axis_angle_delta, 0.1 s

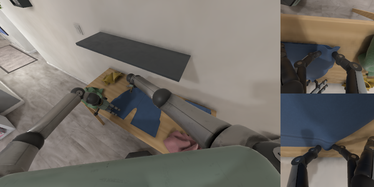R 762 -42 18, 41 -21 -89, 45 89 -1, 28, tips 0 -25 145, 23 102 130, 0 20 147, -23 102 130. L 553 216 19, 25 -18 -95, 60 80 0, 27, tips 0 22 145, 23 -103 129, 0 -23 146, -23 -103 129. Base. Head -6 52. Camera 128 -6 724, 61 -7 -79, -10 -99 0

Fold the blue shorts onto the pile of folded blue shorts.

right position: -0.1 0.0 -0.4; rotation: 0.77 0.64 -0.02 0.3; gripper: 0.9; thumb: 0.0 0.5 0.0; index: 0.0 0.1 -0.1; middle: 0.0 -0.5 0.0; ring: 0.0 0.1 -0.1
left position: 0.0 0.1 -0.2; rotation: 0.98 0.06 0.17 0.2; gripper: 0.8; thumb: 0.0 -0.4 0.0; index: 0.0 0.0 0.0; middle: 0.0 0.4 0.0; ring: 0.0 0.0 0.0
base: 0.0 0.0 0.0
head: 0.1 -0.1
